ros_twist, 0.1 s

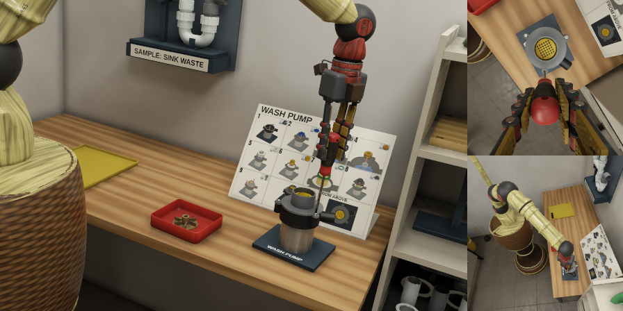R 451 -566 294, 0 1 -100, 82 -57 -1, 30. Base. Camera -635 -738 666, 88 32 -36, 38 -92 11

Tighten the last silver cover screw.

twist: {linear: {x: -0.002, y: 0.008, z: 0.000}, angular: {x: -0.01, y: -0.01, z: -2.19}}
gripper: {position: 0.021}
cmd_vel: {linear: {x: 0.000, y: 0.000}, angular: {z: 0.00}}
